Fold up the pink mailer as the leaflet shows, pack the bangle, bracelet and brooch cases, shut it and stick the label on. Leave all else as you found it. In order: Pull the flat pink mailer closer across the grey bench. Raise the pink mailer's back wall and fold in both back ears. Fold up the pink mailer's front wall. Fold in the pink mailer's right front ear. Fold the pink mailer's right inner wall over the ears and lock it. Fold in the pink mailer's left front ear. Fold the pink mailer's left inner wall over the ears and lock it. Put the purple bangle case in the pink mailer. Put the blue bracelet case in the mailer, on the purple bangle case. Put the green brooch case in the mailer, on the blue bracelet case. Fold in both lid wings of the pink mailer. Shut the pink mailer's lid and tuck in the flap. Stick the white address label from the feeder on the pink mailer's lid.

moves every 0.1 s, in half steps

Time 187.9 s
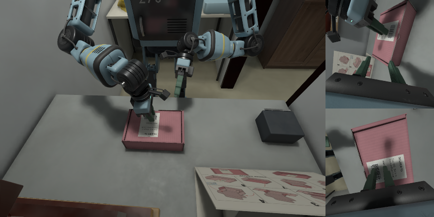C553 R484630338517599498494499400020e415577388 L509616353478552417503585553050e594604418

R500524503
R500522500
R500516500
R500510500
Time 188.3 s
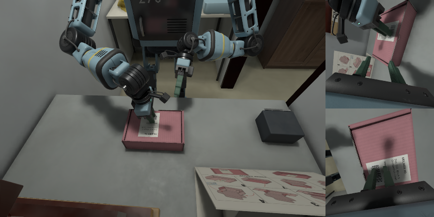C553 R484633339517599498494499400020e415578389 L509616353478552417503585553050e594604418

hold
hold
hold
R493474505503500500530
R484440510
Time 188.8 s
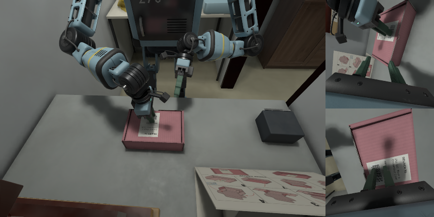C553 R484632340517599499494500400023e414578388 L509616354478552417503585553050e594604418

R466428516498500499500
R450440529
R442444532
R446450530
